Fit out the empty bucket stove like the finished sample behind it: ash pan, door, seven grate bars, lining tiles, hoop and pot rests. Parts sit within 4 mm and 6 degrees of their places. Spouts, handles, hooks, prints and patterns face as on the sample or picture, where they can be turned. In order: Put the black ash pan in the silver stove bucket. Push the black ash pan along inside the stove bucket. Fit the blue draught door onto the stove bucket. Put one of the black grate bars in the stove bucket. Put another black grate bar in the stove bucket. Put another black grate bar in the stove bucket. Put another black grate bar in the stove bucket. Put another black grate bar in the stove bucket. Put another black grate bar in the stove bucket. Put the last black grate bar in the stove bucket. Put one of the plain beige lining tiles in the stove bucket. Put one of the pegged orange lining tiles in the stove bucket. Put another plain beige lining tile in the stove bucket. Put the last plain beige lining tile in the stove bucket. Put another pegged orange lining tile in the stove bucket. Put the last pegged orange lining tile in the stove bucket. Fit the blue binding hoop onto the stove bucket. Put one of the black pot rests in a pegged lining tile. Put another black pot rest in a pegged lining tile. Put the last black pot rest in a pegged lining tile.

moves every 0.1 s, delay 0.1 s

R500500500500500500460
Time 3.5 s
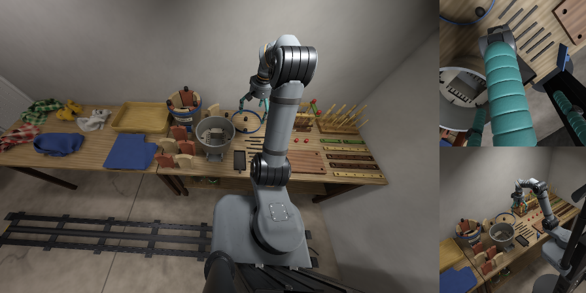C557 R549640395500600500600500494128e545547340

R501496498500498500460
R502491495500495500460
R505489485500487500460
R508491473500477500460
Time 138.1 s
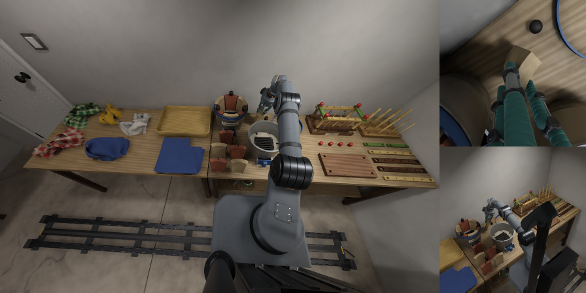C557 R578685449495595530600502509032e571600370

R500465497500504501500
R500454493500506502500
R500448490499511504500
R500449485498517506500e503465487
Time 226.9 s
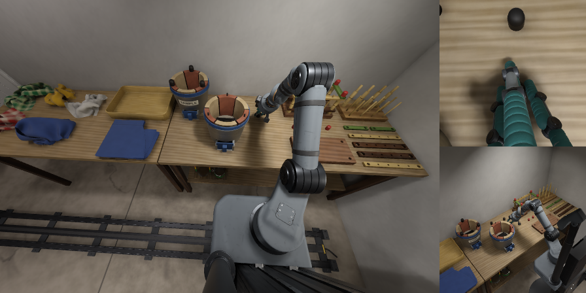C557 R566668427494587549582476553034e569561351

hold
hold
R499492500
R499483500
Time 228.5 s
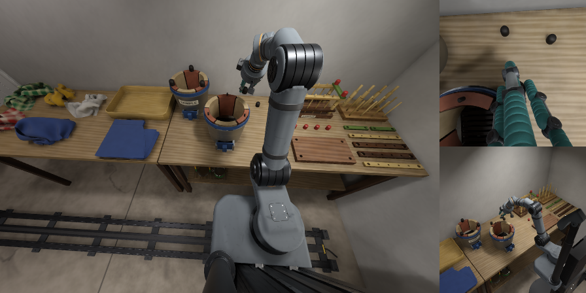C557 R531617424495587549581474553034e539541330

R454484495501500500500
R457492496
R471502498
R486509499
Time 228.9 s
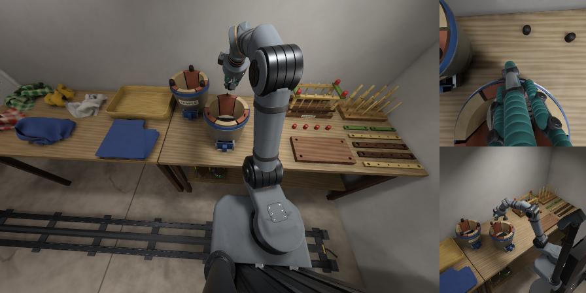C557 R514613422496586550581473553034e530541329

R497508500
hold
hold
hold
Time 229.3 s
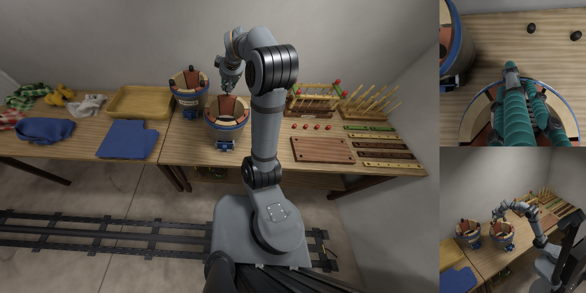C557 R513616422495586550581473553034e529542329

R500503499500500499500
R500505499
R500505499
R500505500
R500505500
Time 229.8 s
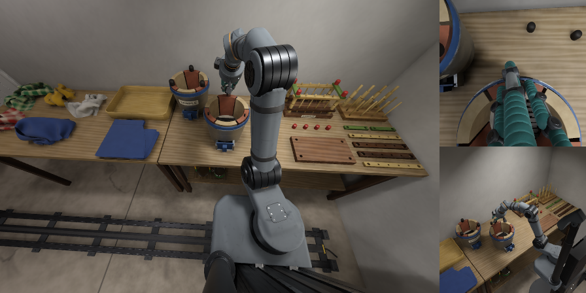C557 R513618422496586550580473553034e529542329

R500506500
R500507499
R500508499
R500508499
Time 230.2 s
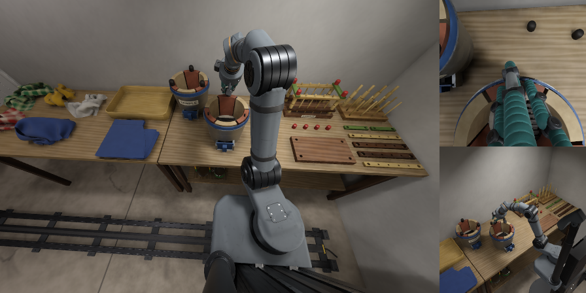C557 R513621422496586550580473553034e528542329

R500507500
hold
hold
hold
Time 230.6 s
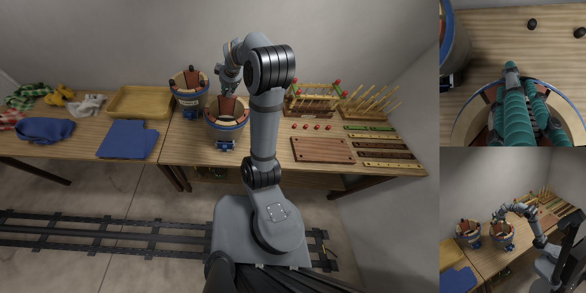C557 R513623422496586550580473553034e528542330

hold
R500500499500500500510
hold
hold
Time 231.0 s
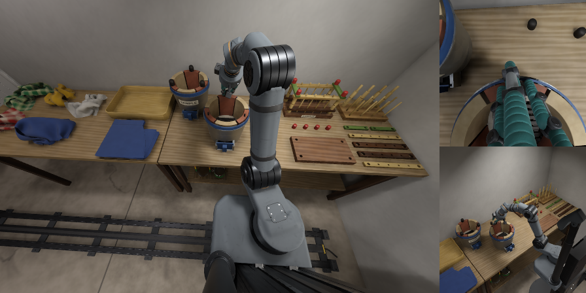C557 R513623422496586550580473553038e528542330

hold
R500499500
R500494497
R501487494
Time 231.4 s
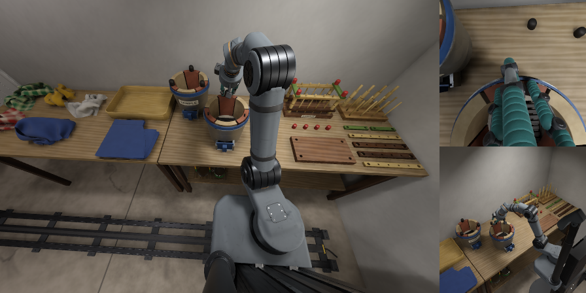C557 R513622422496586550580473553044e528542329

R502476491
R506468492
R519474503
R533486517500500500503
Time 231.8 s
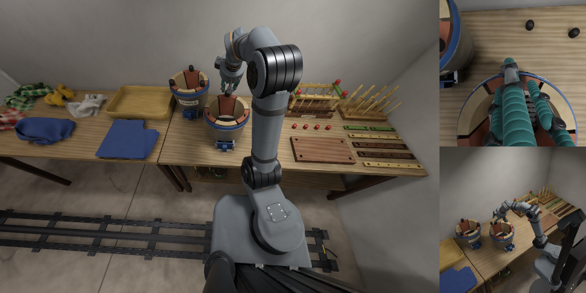C557 R515611419496586551580473553044e531540325

R541503525
R541516525499500501500
R540523523
R539526523
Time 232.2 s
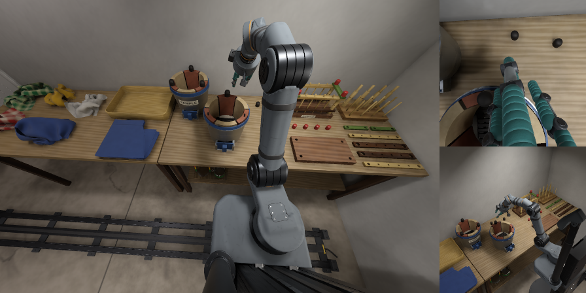C557 R532614428496587549581474553047e541544335

R538527522
R537528521
R536530521
R535532521
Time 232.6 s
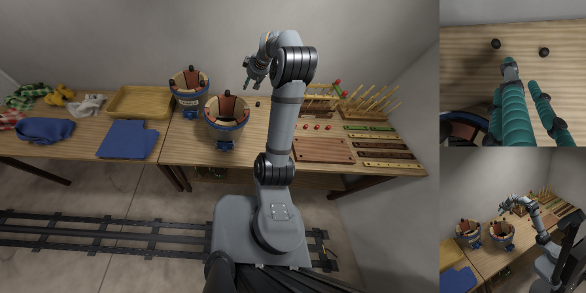C557 R548626438495587549581474553047e550550346

R534534520501501501500
R532536519
R529539517
R524542515
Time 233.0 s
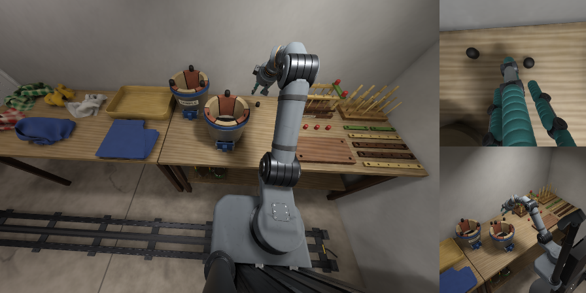C557 R561640445495587549581475553047e558558353

R518542512
R513540508
R507531504
R502520502
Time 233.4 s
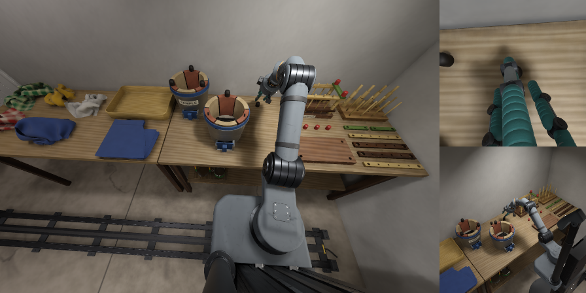C557 R570659450495587549581475553047e565570362

R500509500500500500500
R500502500
hold
hold
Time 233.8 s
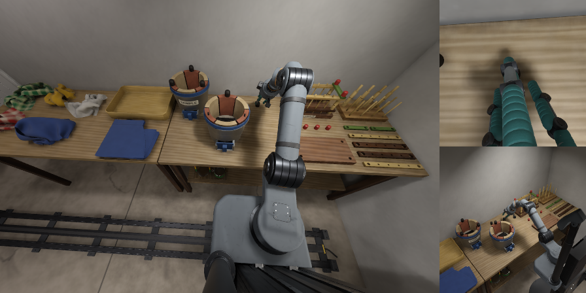C557 R571663451495587549581475553047e565572363

R498509506
R498517512
R498519513
R499515510
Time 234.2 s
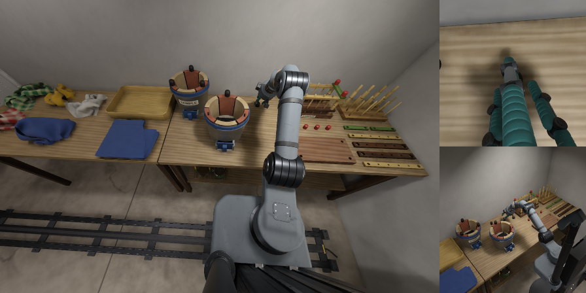C557 R570669455495587549581475553047e565578366

R499511506
R499509505
R499506503
R500502501
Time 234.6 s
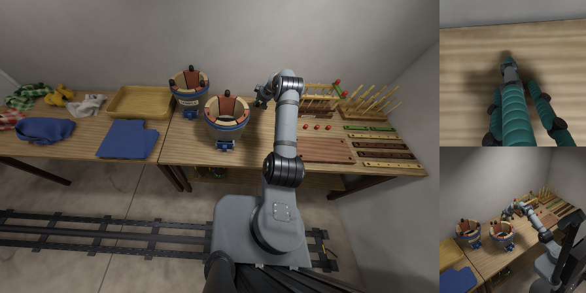C557 R570673457495587549581475553047e565583368

hold
R500500501500500500460
R500500501500500500460
R500500500500500500460
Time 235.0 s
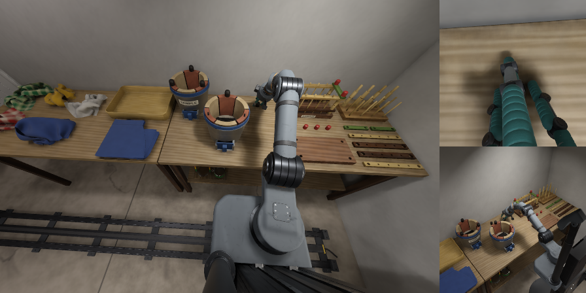C557 R570673457495587549581475553042e565583368

R500500499500500500460
R500500500500500500464
R500500500
hold
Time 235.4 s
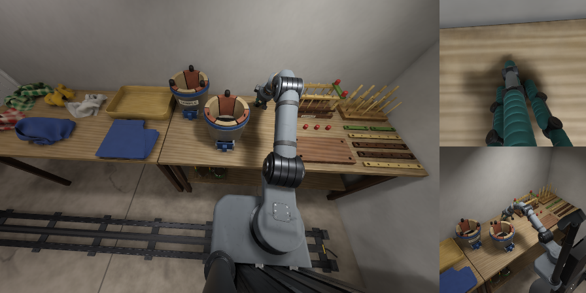C557 R570673457495587549581475553035e565583368

hold
R500499500
R500496500
R500491500
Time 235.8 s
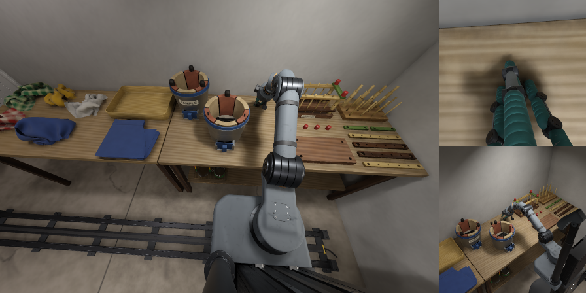C557 R570672457495587549581475553035e565583368

R500485500
R500483500
R500489500
R500496500
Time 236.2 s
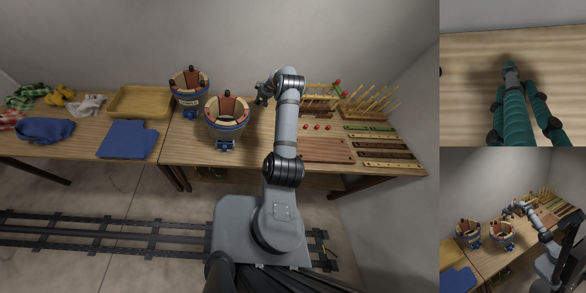C557 R570667457495587549581475553035e564580367

hold
hold
R500493499
R500484499
R498469497
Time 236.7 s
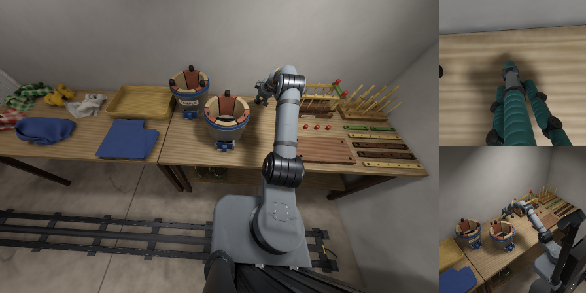C557 R570665457495587549581475553035e564578366

R496458496
R492452492
R487451489
R481452484
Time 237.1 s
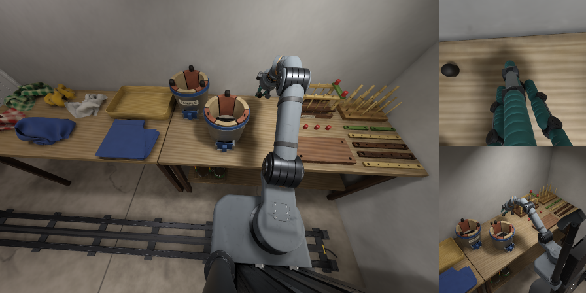C557 R568649455495587550581475553035e563570362

R477456480
R472462476
R468467472
R464473469e475473470
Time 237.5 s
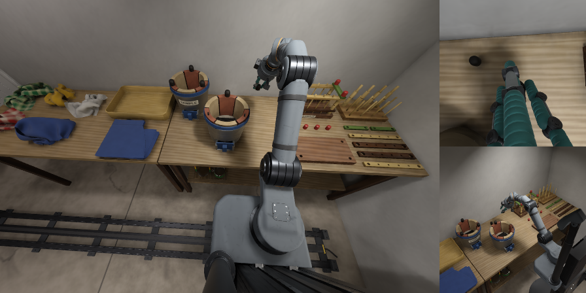C557 R557628445495586550581474552035e554553349

R463478467e474476469
R461483467
R461485466
R461486465
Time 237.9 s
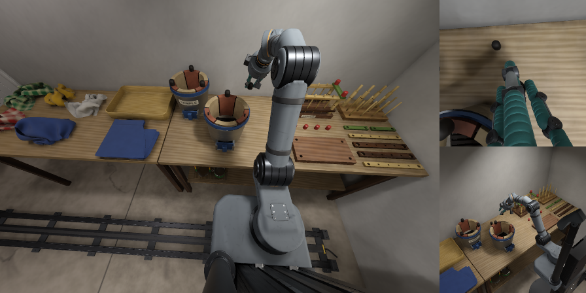C557 R541619432495586550581474552035e543544335

R461486465
R460486465
R460486465
R460485466
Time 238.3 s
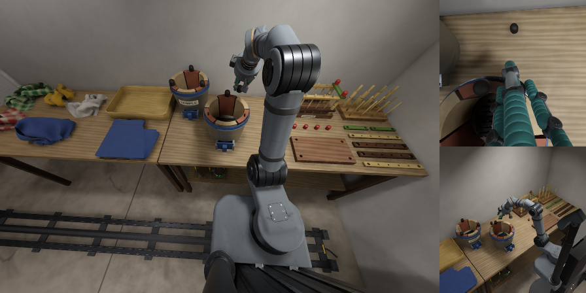C557 R524613417495586550581474552035e535538320

R461486465
R460487465
R460489465
R460494465
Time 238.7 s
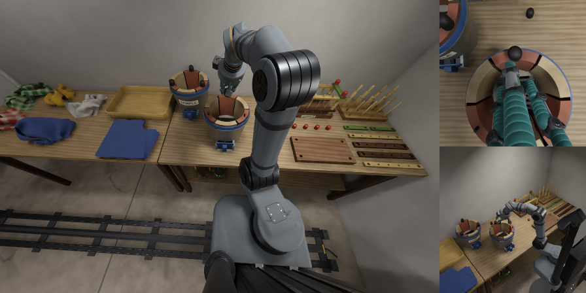C557 R507607402495587550581474552035e528536308

R460500466
R465511470
R473521476
R484523486
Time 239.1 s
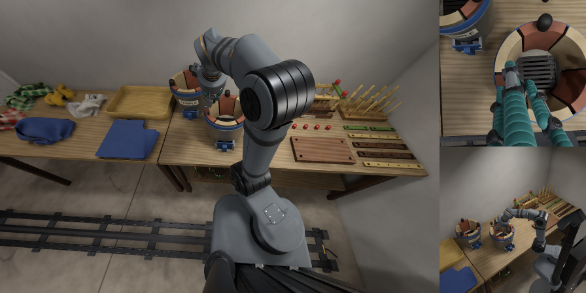C557 R491609388495587550581474552035e522536300

R494518494
R499510498
hold
hold
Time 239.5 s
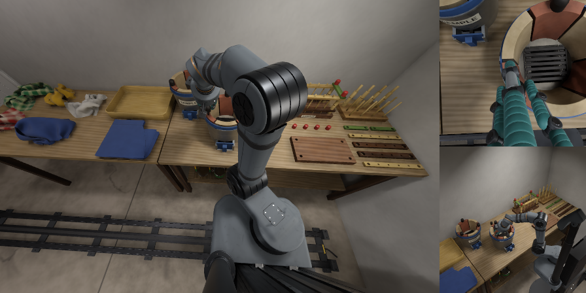C557 R488616385495587550581474553035e520536299

hold
R500502501
R501504501
R501505500
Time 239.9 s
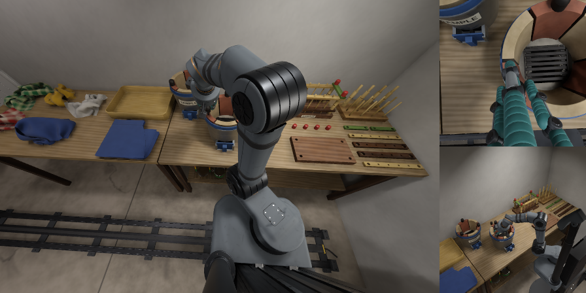C557 R488617386495587549581475553035e520536300

R500505500
R500505499
R500506500
R500507500
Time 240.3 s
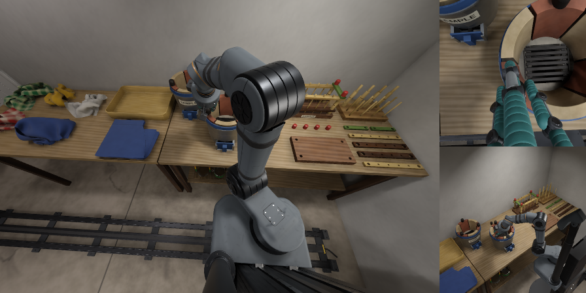C557 R488619386495587550581475553035e520536301

R500508500
R500507500
R500506500
hold
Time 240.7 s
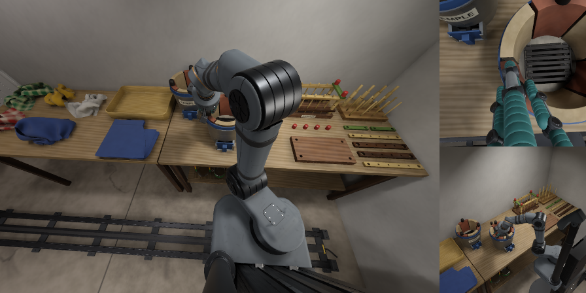C557 R488622386495587549581475553035e519536301

R500501499
hold
hold
R500500500500499501510
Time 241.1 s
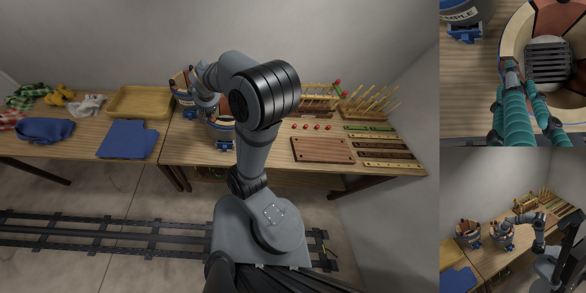C557 R488623385495587549581475553035e519536301

hold
R501500500500500500500
R500500500
R500499499
